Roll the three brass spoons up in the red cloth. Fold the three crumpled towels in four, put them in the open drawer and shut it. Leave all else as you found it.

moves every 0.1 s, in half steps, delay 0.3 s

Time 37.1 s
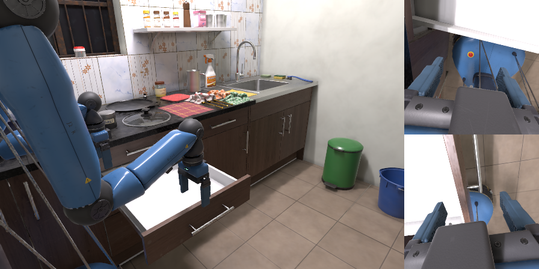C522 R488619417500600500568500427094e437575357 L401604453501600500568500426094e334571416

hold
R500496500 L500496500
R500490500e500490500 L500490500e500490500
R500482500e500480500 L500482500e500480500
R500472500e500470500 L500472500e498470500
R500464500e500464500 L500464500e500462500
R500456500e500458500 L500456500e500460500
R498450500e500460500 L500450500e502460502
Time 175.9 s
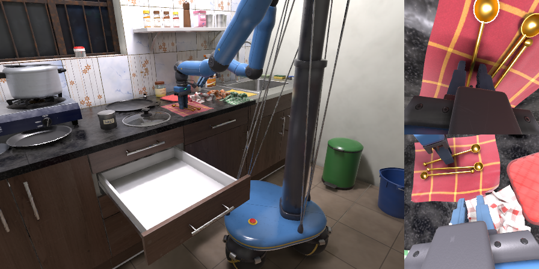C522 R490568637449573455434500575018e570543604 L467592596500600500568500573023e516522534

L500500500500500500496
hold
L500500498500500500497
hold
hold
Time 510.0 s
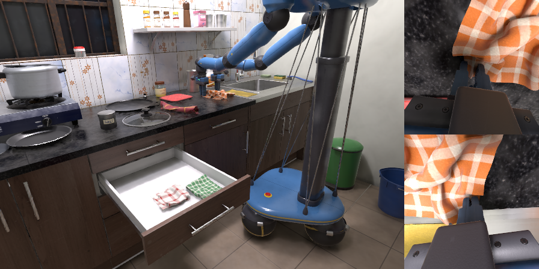C522 R523592698498600496427501568002e593538661 L496593679504600501559498420016e538527612

L498510502500500498495
L496510504
hold
hold
hold
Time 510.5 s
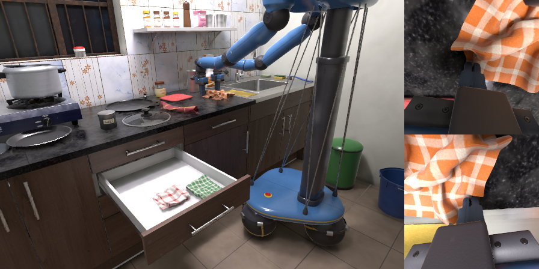C522 R523592698498600496427501568002e593538661 L495593680504600501559498420003e536524614

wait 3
L500506498
L500504500
L502500500
R500498500 L502494498500500500500
R504486498503502506500 L503484492504498502500
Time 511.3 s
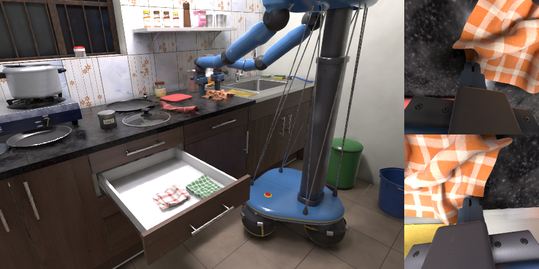C522 R522592698498600496427501568002e593538661 L495593681504600501559498420003e536522614

R506474495505504512500 L505474486510496503500
R508472495507506513500 L508470481512496503500
R508470497507506513500 L508468479512498501500
R510466495505506514500 L506464477514498503500
R512462495503508514500 L504460474516496503500
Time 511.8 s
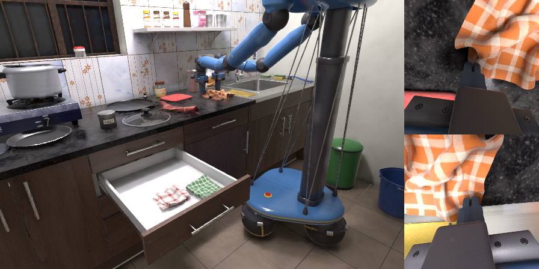C522 R523588697491600500429494570002e597543659 L496588678502600507561504421003e539534608

R514460497503508514500 L504458472516496503500
R514462497503506514500 L504460472516496503500
R508476497501504510500 L502474482510498501500
hold
L498500502500500500500
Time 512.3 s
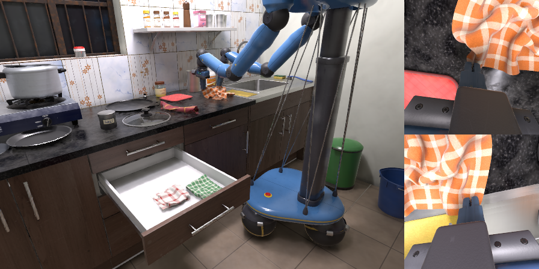C522 R526578696479598505435482574002e603548656 L497578672500598521563517424003e542544599

R498502500 L498502502
L500500500
hold
L502498498
L502500498
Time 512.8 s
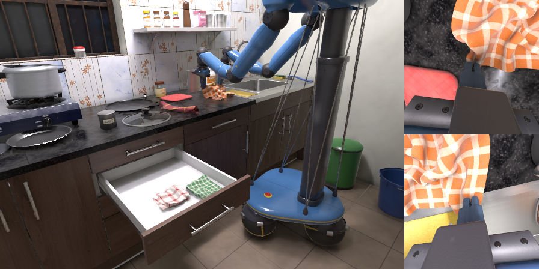C522 R527576696476597505437480575002e605550656 L497576671499597524563519425003e543546597

hold
hold
hold
L502498500
R500492500e500494500 L502492500e502494500
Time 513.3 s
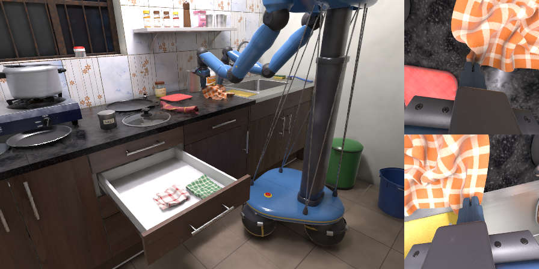C522 R527576696476597505436480575002e605550656 L497576670499597524563519425003e543546596

R500482500e500482500 L500482500e502484500
R502470500e500470500 L500470500e500472498
R502460500e500462500 L500460498e500464500
R500450498e498458500 L500450498e500458500
R500448498e496456500 L500448500e500458502
R500454500e498460500 L500456500e500460500
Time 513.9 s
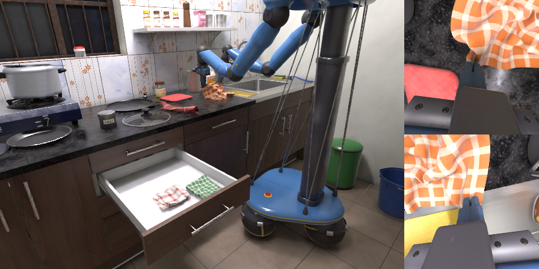C522 R527572696476597505436481575002e604546656 L497572670499597524563519425003e543543596

R500462502e500462500 L500464500e502462500
R500464500e500462500 L500462500e502462498
R500462500e500460498 L500460500e502462500
R500458500e500460500 L502458500e500462500
R502460500e500462500 L502462500e502462500
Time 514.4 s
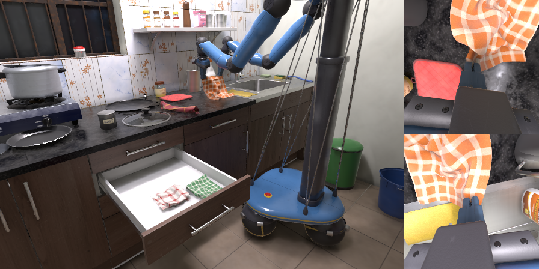C522 R527560696476597505437480575002e604535656 L497560670499597524563519425003e543531597

R502462498e500462498 L500462500e502462498
R500462500e500462498 L500462500e502462498
R500460500e500460500 L500460500e500462500
R500460500e500460500 L500460500e500462500
R500460500e500460500 L500460500e500462500
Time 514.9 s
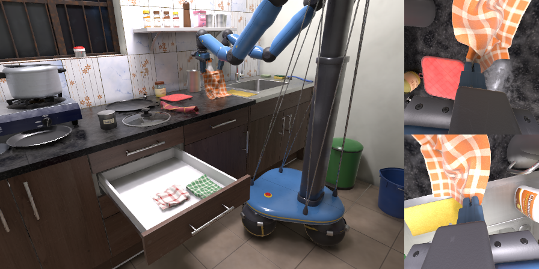C522 R527549696476597505436480575002e604524656 L497549670499597524563519425003e543520597

R500462500e500462500 L500460500e502462498
R500466498e502462498 L500464500e502464498
R500474498e504464498 L500474498e504466496
R500484500e504478498 L500486498e504480496
hold
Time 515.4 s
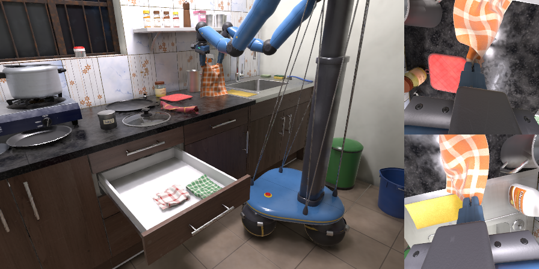C522 R527538696476597505437480575002e604513656 L497538670499597524563519425003e543509597

R502500500
hold
hold
L502498500
hold
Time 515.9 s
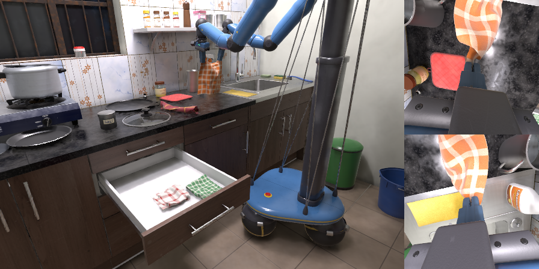C522 R527534696476597505436480575002e605508656 L497534670499597524563519425003e543504596

hold
hold
hold
hold
hold
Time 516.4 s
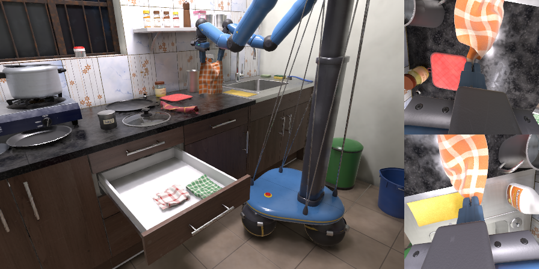C522 R527534696476597505437480575002e605508656 L497534670499597524563519425003e543504596

hold
hold
hold
hold
hold
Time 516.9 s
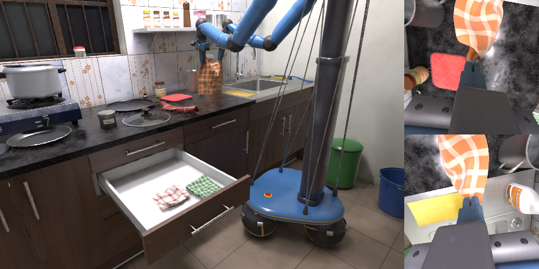C522 R527534696476597505436480575002e605508656 L497534670499597524563519425003e543504596

hold
hold
hold
hold
hold
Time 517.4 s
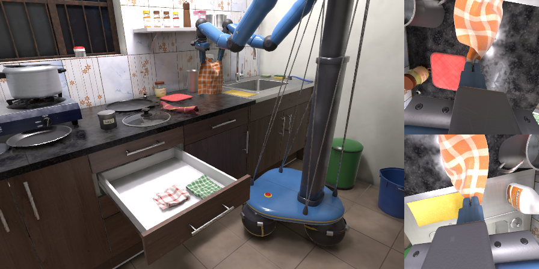C522 R527534696476597505436480575002e605508656 L497534670499597524563519425003e543504596

hold
hold
hold
hold
hold
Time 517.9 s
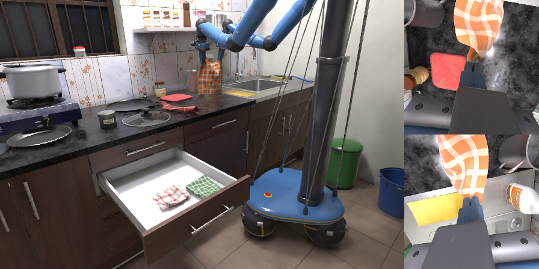C522 R527534696476597505436480575002e605508656 L497534670499597524563519425003e543504596

hold
hold
hold
hold
R499496490502500502500 L495496484502498502500
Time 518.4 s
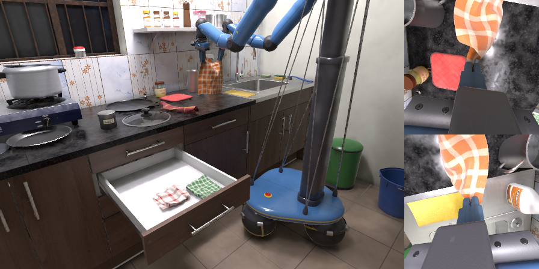C522 R527534696476597505436480575002e605508656 L497534670499597524563519425003e543504596

R498492480502498504500 L489492469504498502500
R500490476502498504500 L487492463506500501500
R500490476500498504500 L487490463506500501500
R498492476501498506500 L485492463506498501500
R498492478503498506500 L487492465
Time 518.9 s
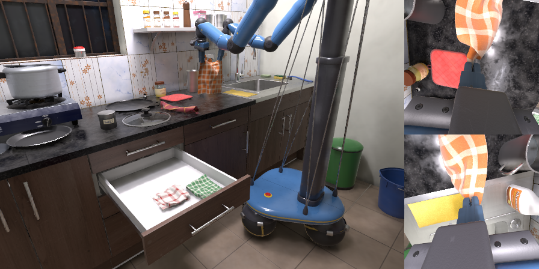C522 R526533693474596506436478574002e606509654 L495533665498596527564522426003e543507592

R498492478502498504500 L487492465504500500500
R498490478500498504500 L487492467506500501500
R498492478500498504500 L487492465506498501500
R500492478502498504500 L487492467504498502500
L492496479502500500500
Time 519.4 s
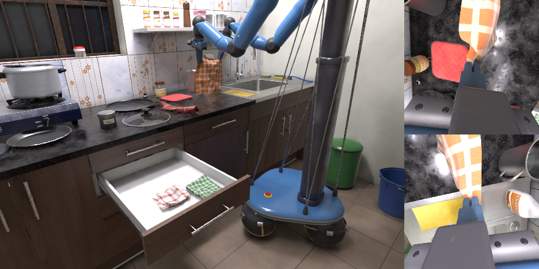C522 R526531687470595507436474572002e607511651 L491531656497595531564526428003e543510587

R500498496
hold
R500500502
hold
hold
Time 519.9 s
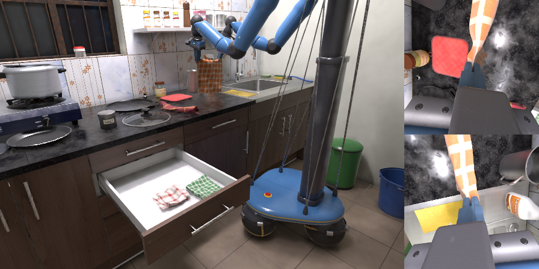C522 R526530683468594508436472571002e608512649 L489530650497594534564528429003e543512583

hold
hold
L500498500
hold
hold
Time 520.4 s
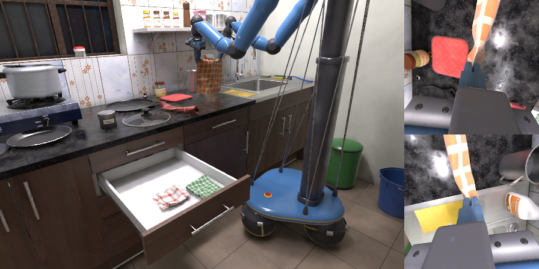C522 R526530684468594507436472571002e608512649 L489530651497594533564528429003e543512583

hold
hold
hold
hold
hold
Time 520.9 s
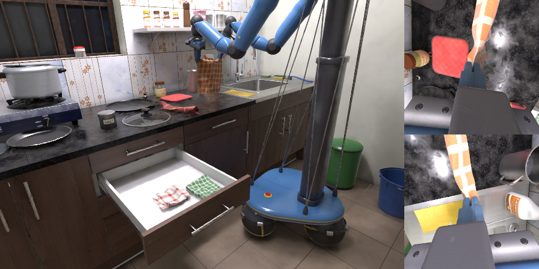C522 R526530684468594507436472571002e608512649 L489530651497594533564528429003e543512583

hold
hold
hold
hold
hold
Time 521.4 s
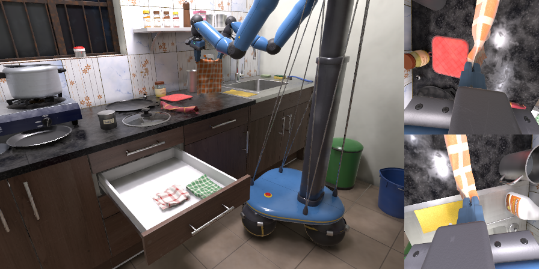C522 R526530684468594507436472571002e608512649 L489530651497594533564528429003e543512583

hold
hold
hold
hold
hold
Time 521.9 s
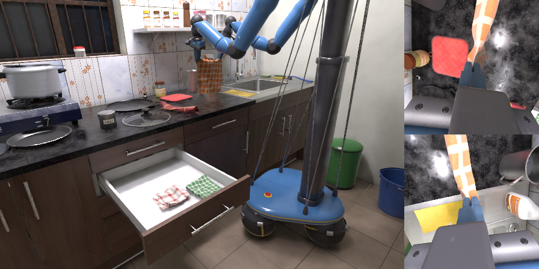C522 R526530684468594507436472571002e608512649 L489530651497594533564528429003e543512583

hold
hold
hold
hold
R504512496498500500500 L502512496498500498500
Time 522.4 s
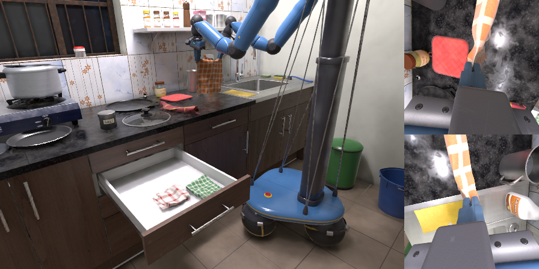C522 R526530684468594507436472571002e608512649 L489530651497594533564528429003e543512583

R505526494496498498500 L505526492496500496500
R507530493494498497500 L505530490496500496500
R509530491494500495500 L505528490496500496500
R507530491494500495500 L505528492495500494500
R507530491494500497500 L505530490495500494500
R515532487496500496500 L513532485496500496500
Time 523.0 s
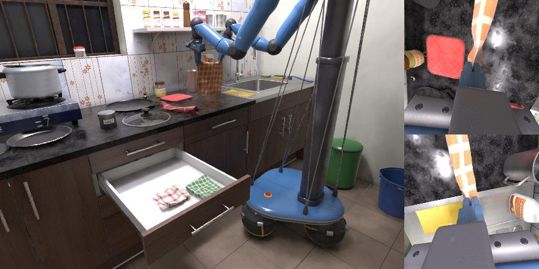C522 R527534683469595504435475572002e609513648 L490534649499595531565524428003e544513582

R520534480496500496500 L520534478496500496500
R524534476495500494500 L522534476496500496500
R524534476495500494500 L522536476494500497500
R524536476496500496500 L522536476494500495500
R522538476496500496500 L522536476495500494500
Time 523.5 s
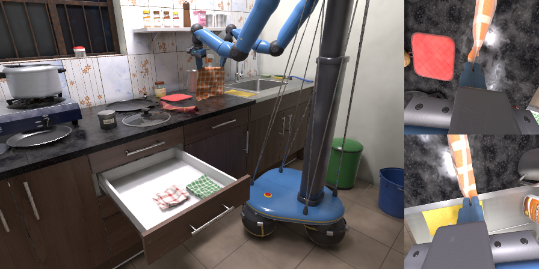C522 R530544679473596499434482573002e613516647 L493543645503596527566518427003e546515579

R524536476496500496500 L524536474496500496500
R528534472 L528536472
R529534469498500498500 L529534469
R529534469 L529532469500500498500
R530534471 L529534469498500498500
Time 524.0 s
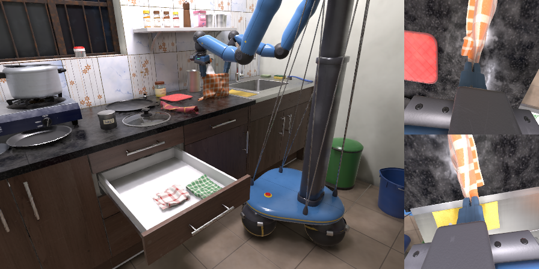C522 R536554672477597495433488574002e619520643 L499554638507597522567512426003e552519574

R530534471 L527534470
R528528472 L528528472
R528524472498500498500 L528522472
R527520470 L527522470
R529520469 L529522469
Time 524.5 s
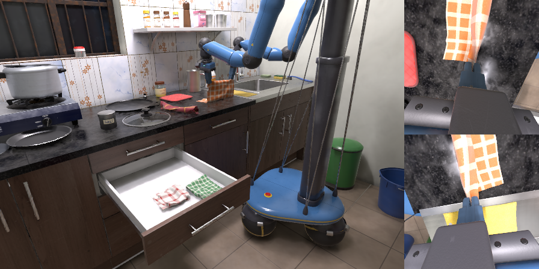C522 R545564663478597494433489574002e631525636 L507564629508598521567510426003e562525564

R529522469 L529520469
R528520472 L528520472
R530514471 L530514471
R529506469 L529506469
R531502469 L529502467
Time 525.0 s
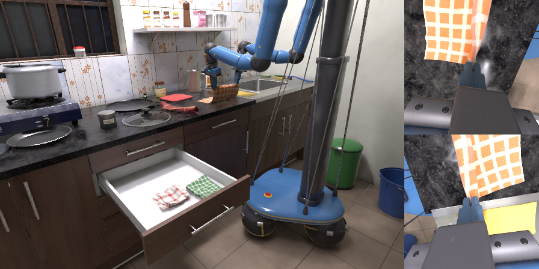C522 R552570656479597493433490574002e639526632 L515570622508598521567511426003e569527558

R531502469 L529502469
R529504469 L529504469
R529504469 L529504467
R531504469 L529504469
R530502471 L528502472
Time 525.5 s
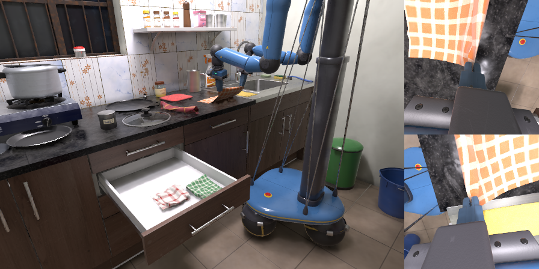C522 R562572646479597494433490574002e651528628 L524572612508598521567511426003e580528548

R517500483 L517500483
hold
hold
hold
L500500500
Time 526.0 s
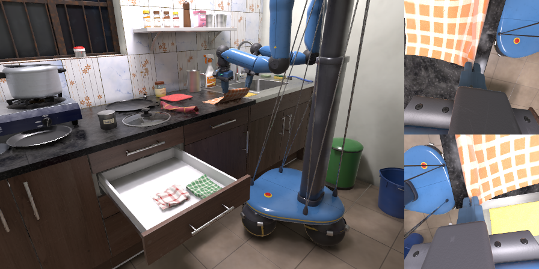C522 R568573640479597494433490574002e657528626 L530573606508598521567511426003e586528543

R502500500
L502500500
L500502500
hold
hold
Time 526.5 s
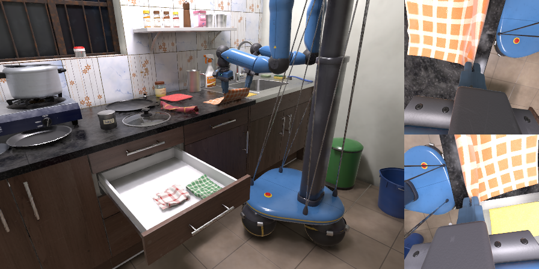C522 R568573640479597493433490574002e658528626 L530573606508598521567510426003e586528543

hold
L500498500
R500498500
R491496507502500502500 L493494507
R481492516504500502500 L483490516500498500500
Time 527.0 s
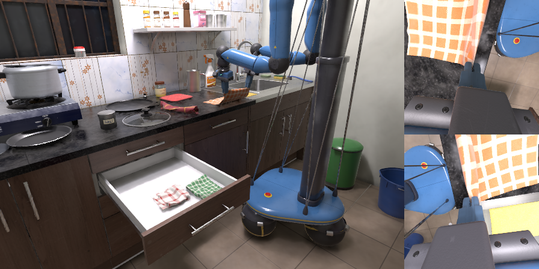C522 R568573640479597493433490574002e658528626 L530573606508598521567510426003e586528543

R476488522504500500500 L477488518500498502500
R474488522504498500500 L475490518
R474492522 L476492520
R476494524 L476492522500498502500
R476492526 L476492524
